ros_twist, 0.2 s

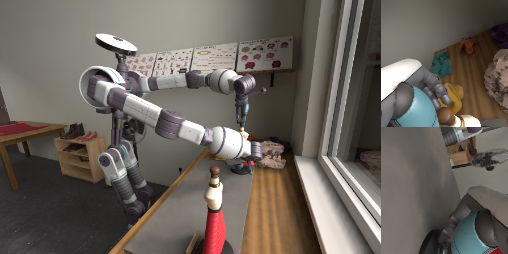R 763 -92 853, 22 63 -74, -94 34 1, 0, tips 19 49 152, 26 65 155, 9 55 85. L 794 -55 1137, 0 0 -100, 10 -100 0, 41, tips 21 -27 153, 33 -88 154, 9 -88 154. Base. Camera 639 -1113 1378, -14 96 -25, 99 14 -4

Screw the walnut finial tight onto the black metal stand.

right_twist: {linear: {x: 0.000, y: 0.000, z: 0.000}, angular: {x: 0.00, y: 0.00, z: 0.00}}
right_gripper: {position: 0.000}
right_thumb: {thumb_x: 0.000, thumb_y: 0.000, thumb_z: 0.000}
right_index: {index_x: 0.000, index_y: 0.000, index_z: 0.000}
right_middle: {middle_x: 0.000, middle_y: 0.000, middle_z: 0.000}
left_twist: {linear: {x: 0.010, y: 0.001, z: -0.001}, angular: {x: 0.00, y: 0.00, z: 0.00}}
left_gripper: {position: 0.041}
left_thumb: {thumb_x: 0.000, thumb_y: 0.000, thumb_z: 0.000}
left_index: {index_x: 0.000, index_y: 0.000, index_z: 0.000}
left_middle: {middle_x: 0.000, middle_y: 0.000, middle_z: 0.000}
cmd_vel: {linear: {x: 0.000, y: 0.000}, angular: {z: 0.00}}
